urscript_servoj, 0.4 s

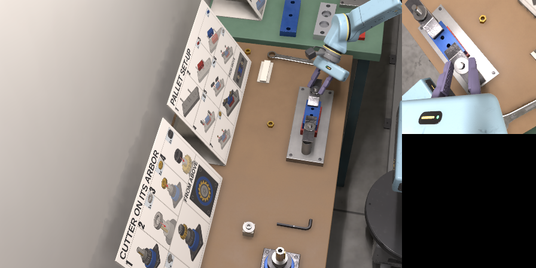R joints 11 9 2 130 55 54 44, 471 66 106, 38 63 -68, 86 -51 0, 29. Torso joints 445. Base. Camera 419 1350 1617, 19 -56 -81, -97 -22 -7
servoj([0.1997, 0.1509, 0.0417, 2.2607, 0.9644, 0.9438, 0.7732])
rq_move(151)
set_torso([0.445])
set_base([0.000, 0.000, 0.0000])

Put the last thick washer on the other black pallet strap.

servoj([0.1977, 0.1496, 0.0393, 2.2497, 0.9426, 0.9452, 0.7964])
rq_move(97)
